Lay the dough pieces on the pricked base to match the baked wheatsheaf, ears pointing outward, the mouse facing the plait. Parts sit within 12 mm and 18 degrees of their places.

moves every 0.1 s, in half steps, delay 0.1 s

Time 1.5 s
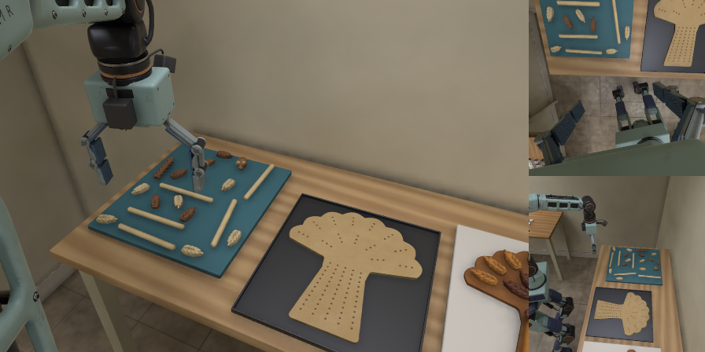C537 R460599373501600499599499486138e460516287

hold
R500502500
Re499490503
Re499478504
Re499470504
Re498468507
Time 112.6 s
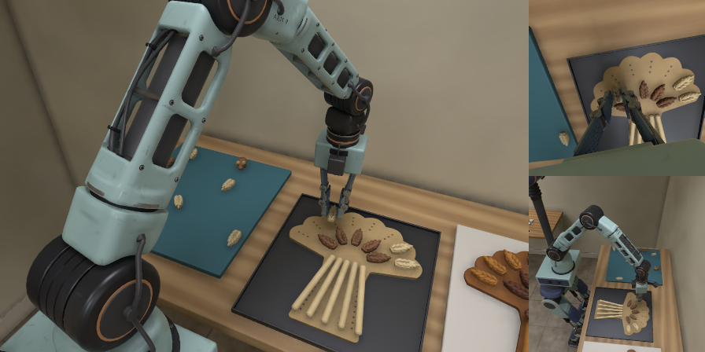C537 R547653416499600500589501455021e493530371

R609506467499568498500
R598504472499560498500
R577502479500548500500
R552500486502532499500
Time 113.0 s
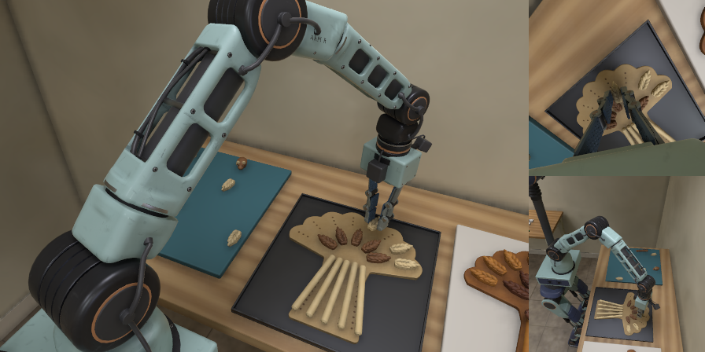C537 R568654410499600500560500420021e503538373

R527500493501516497500
R511500496
hold
R500500500500500500500
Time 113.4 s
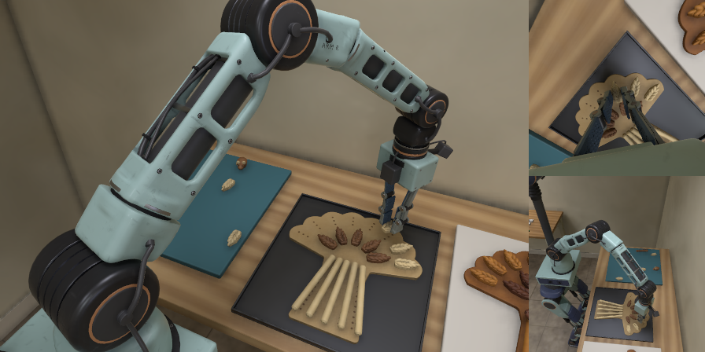C537 R572654409500600500554500416021e505539373

hold
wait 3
R500512500
R502526499
R502532499
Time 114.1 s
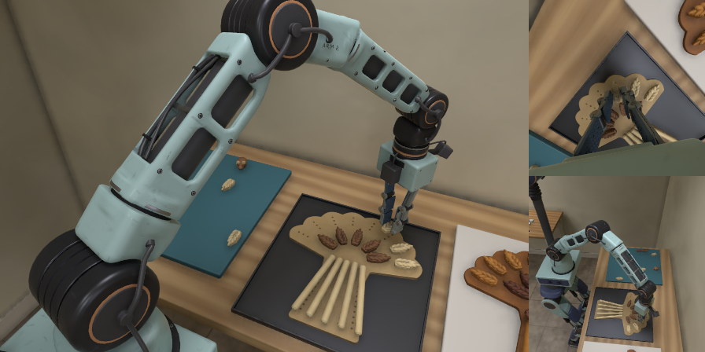C537 R572655409500600500554500416021e505541373

R500530500
R500520500
R500510500500500500503
R500504500
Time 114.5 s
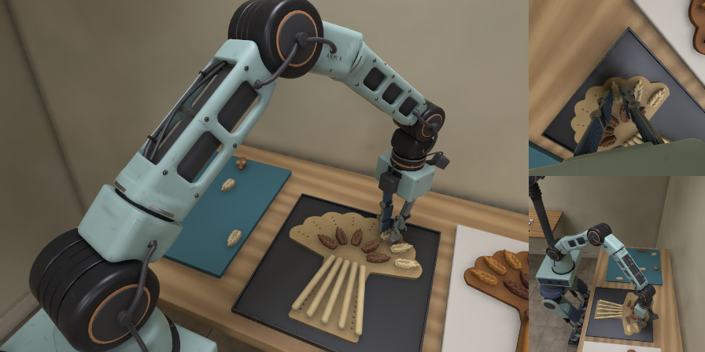C537 R572661409500600500554500416021e507543374

hold
hold
hold
R500484500
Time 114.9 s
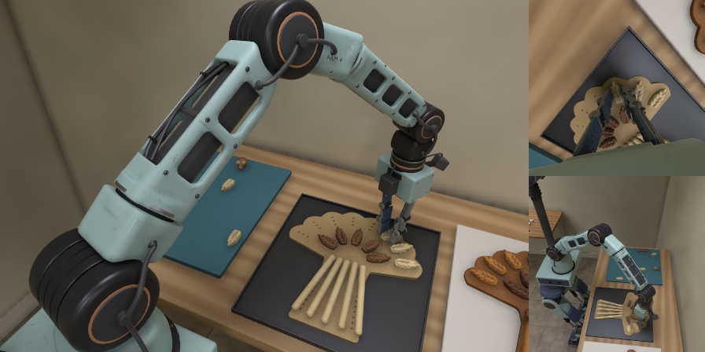C537 R572661409500600500554500416024e507543374

R500468500
R494460502
R486462507500500500505
R464472517500496500500
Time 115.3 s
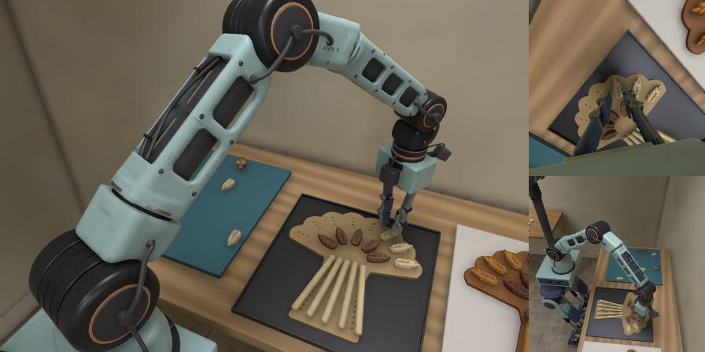C537 R570654410500600500554500416024e504539373

R440482528500492500500e457474511
R415490541500488500500
R395494550500486500500
R389496552498484501500
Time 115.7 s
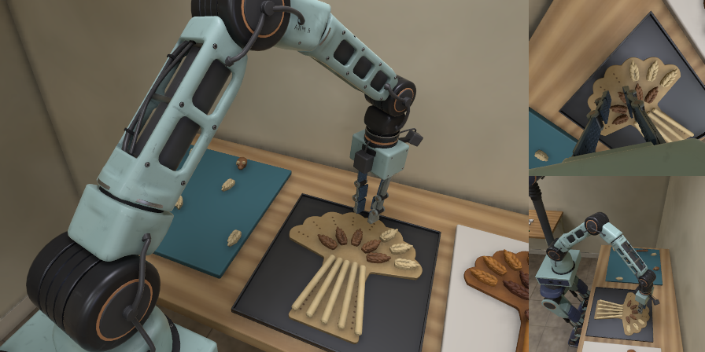C537 R553651418500600501561500420029e493532375

R391498551498482501500
R387500553500482500500
R391500551500484500500
R389500552499484503500
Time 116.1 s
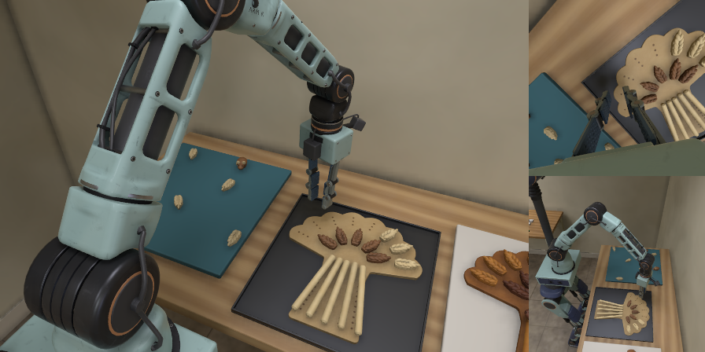C537 R529650430501600500570500429029e480528377

R387500553501482502500
R391500551500482500500
R391500551500482500500
R387500553501482502500
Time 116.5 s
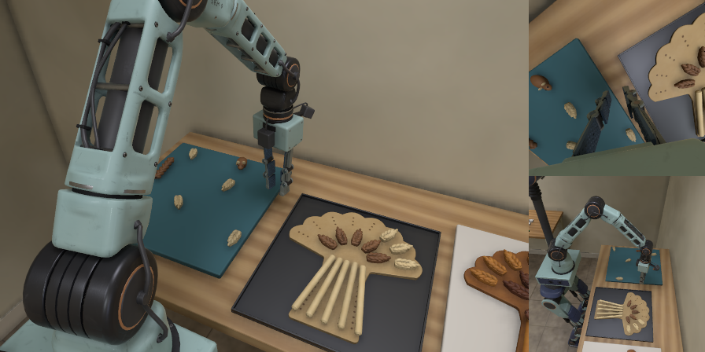C537 R505650441501600500579499439029e470527380

R387500551501484502500
R391502551500484500500
R391502551500482500500
R391502551501482502500
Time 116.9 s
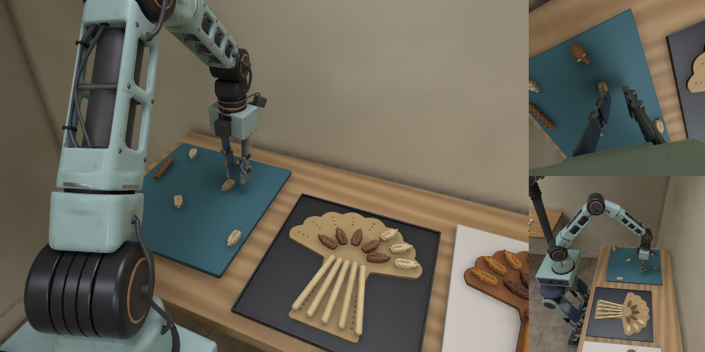C537 R480651453501600500587499450029e460530384

R390504550501484502500
R387506553501484502500
R389504552500482500500
R391502551500484500500
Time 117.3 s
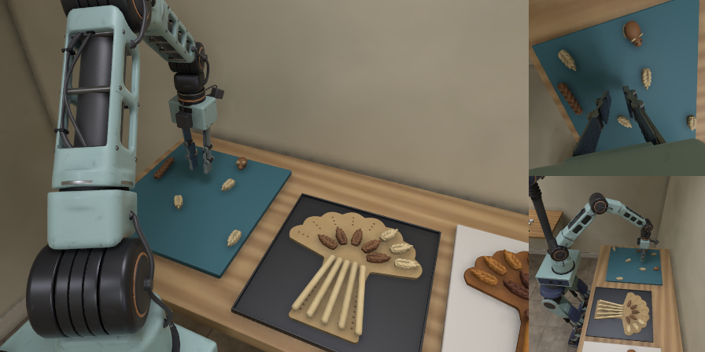C537 R456652465501600500593499462029e450536390

R394502548501484502500
R409502543501486502500
R433502532503490501500
R460500518
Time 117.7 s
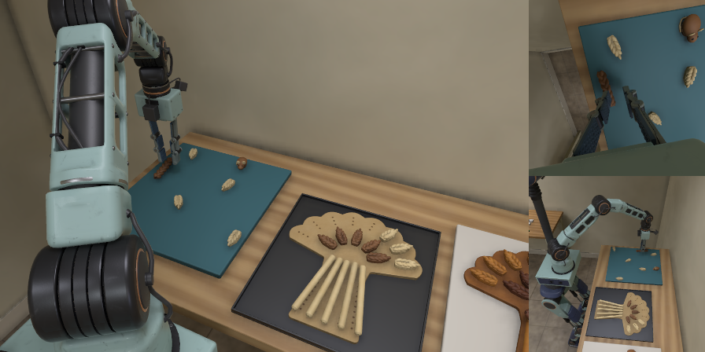C537 R436652474500600500596500472029e442544395

R482500509
R495500504
hold
hold
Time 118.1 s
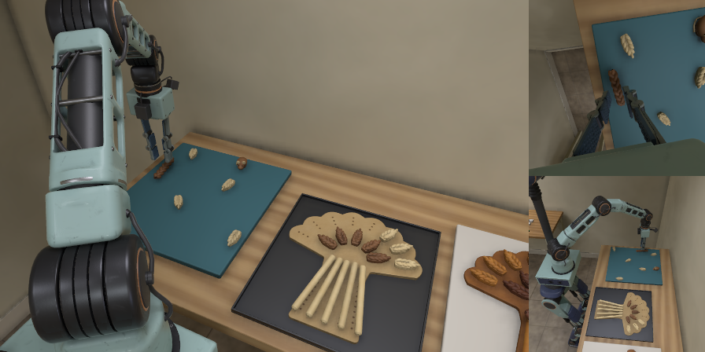C537 R434652475500600500596500472029e441545396

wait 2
R502514499500498500500
R502528499
R500534500
R500530500
